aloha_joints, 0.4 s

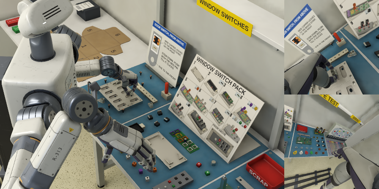R joints 15 88 39 124 98 -105 34, 349 -395 545, 0 0 -100, 100 0 0, 96, tips 15 -12 123, 21 106 124, 4 106 125, -13 107 122, -28 104 102. L joints -40 21 31 121 14 -57 35, 289 503 58, 4 3 -100, -75 -65 -5, 8, tips 15 -30 124, 15 -62 126, 7 -44 67, -10 -41 60, -22 -40 54. Torso joints 829. Base. Camera 423 -1174 1392, -4 78 -63, 100 5 0
[-0.698, 0.374, 0.539, 2.118, 0.237, -0.989, 0.603, 0.08, 0.015, -0.030, 0.124, 0.015, -0.062, 0.126, 0.007, -0.044, 0.067, -0.010, -0.041, 0.060, -0.022, -0.040, 0.054, 0.266, 1.530, 0.680, 2.166, 1.711, -1.840, 0.593, 1.00, 0.015, -0.012, 0.123, 0.021, 0.106, 0.124, 0.004, 0.106, 0.125, -0.013, 0.107, 0.122, -0.028, 0.104, 0.102, 0.829, 0.000, 0.000, 0.000]

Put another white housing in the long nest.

[-0.860, 0.496, 0.686, 1.951, 0.504, -0.782, 0.500, 0.00, 0.016, -0.038, 0.123, 0.016, -0.055, 0.124, 0.007, -0.044, 0.067, -0.010, -0.042, 0.059, -0.021, -0.041, 0.054, 0.266, 1.530, 0.680, 2.165, 1.710, -1.840, 0.593, 1.00, 0.015, -0.012, 0.123, 0.021, 0.106, 0.124, 0.004, 0.106, 0.125, -0.013, 0.107, 0.122, -0.028, 0.104, 0.102, 0.829, 0.000, 0.000, 0.000]
